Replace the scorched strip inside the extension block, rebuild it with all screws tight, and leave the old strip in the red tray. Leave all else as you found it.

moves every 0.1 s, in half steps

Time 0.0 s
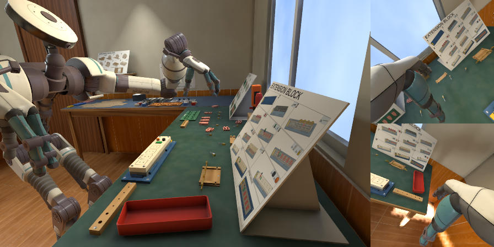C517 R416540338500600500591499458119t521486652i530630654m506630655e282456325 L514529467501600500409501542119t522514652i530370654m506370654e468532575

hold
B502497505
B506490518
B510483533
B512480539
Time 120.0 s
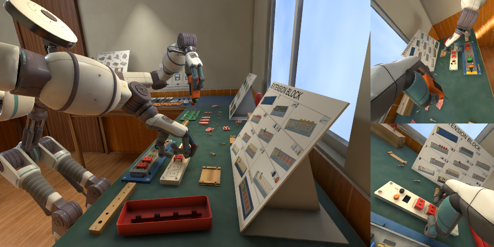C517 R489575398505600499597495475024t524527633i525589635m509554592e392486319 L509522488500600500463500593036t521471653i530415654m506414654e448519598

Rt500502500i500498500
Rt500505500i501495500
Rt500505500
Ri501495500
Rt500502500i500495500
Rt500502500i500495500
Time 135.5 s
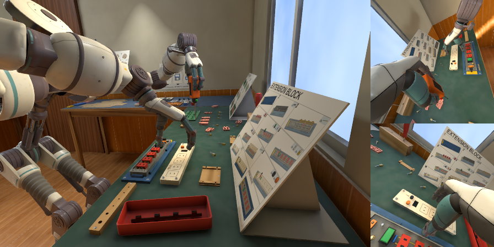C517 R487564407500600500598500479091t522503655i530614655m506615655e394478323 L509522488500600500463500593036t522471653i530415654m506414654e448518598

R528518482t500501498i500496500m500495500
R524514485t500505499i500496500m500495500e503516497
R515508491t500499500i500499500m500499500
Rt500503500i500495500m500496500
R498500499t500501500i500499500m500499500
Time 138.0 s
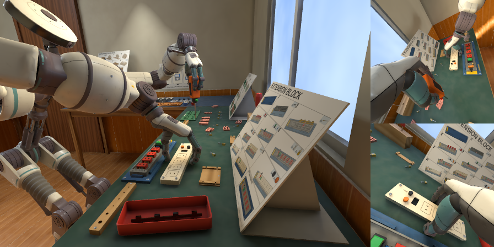C517 R491577405500600500598500479075t521510653i529606655m506605655e397486323 L509522488500600500464500593036t522471653i529415654m506415654e448518598

Rt500503500i500498500m500496500
Rt500505500i500496500m500495500
Rm500495500
Rt500504500i500496500m500495500
Rt500504500i500496500m500495500
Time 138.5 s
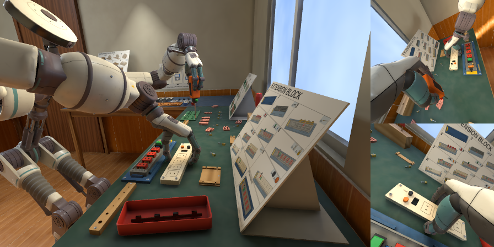C517 R491577405500600500598500479065t522515653i529602655m506600655e397486323 L509522488500600500464500593036t522471653i529415654m506415654e448518598

Ri500495500m500495500
Rt500504500i500495500m500495500
Rt500504500i501495500m500495500
Rt500504500i501495500m500499500
Rt500499500i500494500
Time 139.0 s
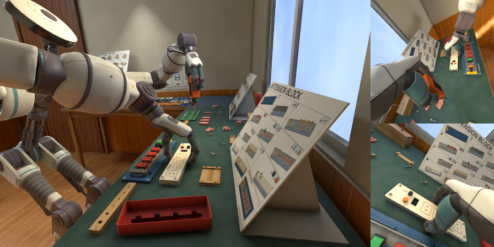C517 R491577405500600500598500479055t522519654i530595655m506594655e397486323 L509522488500600500464500593036t522471653i529415654m506415654e448518598

Rt500501500i500499500m500499500
Rt500512499i500493499m500494499
Rt501526496i500486497m500491498
Rt502533493i499481496m500489497
hold
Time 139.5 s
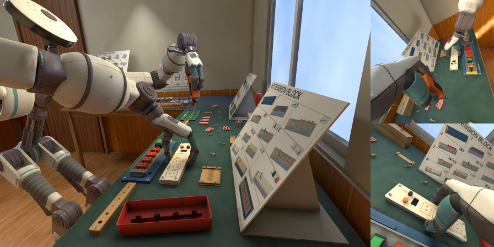C517 R491577405500600500598500479052t521520653i530593655m506593655e397486323 L509522488500600500464500593036t522471653i529415654m506415654e448518598

Rt503532492i499479495m501487496 Lt502469491
Rt503532493m501487497
Ri500479495
hold
R500492500
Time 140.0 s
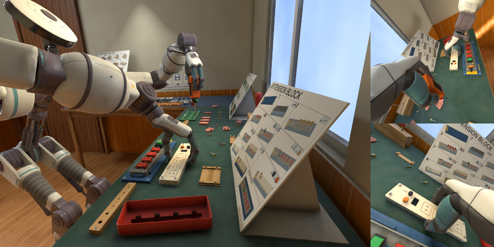C517 R491577405500600500598500479052t522520653i530592655m506593655e397486323 L509522488500600500464500593036t522471653i529415654m506415654e448518598

R500482500
R498478499
R495480502e495494498
R489482504e492496494
R481484509e493492497
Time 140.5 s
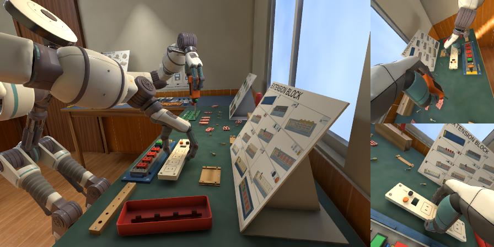C517 R490572405500600500598500479052t522520653i530592655m506593655e396484323 L509522488500600500463500593036t522471653i529415654m506415654e448518598

R467480514e489490495
R451474522
R443470525
R440470526
R441478524
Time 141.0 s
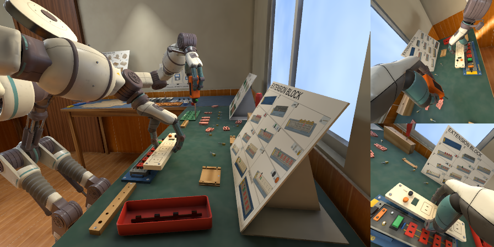C517 R478566410500600500598500479052t522520653i530592655m506593655e392479321 L509522488500600500464500593036t522471653i529415654m506415654e448519598

R446488524e490494493
R451498522
R457500518
R468500512
R486500507
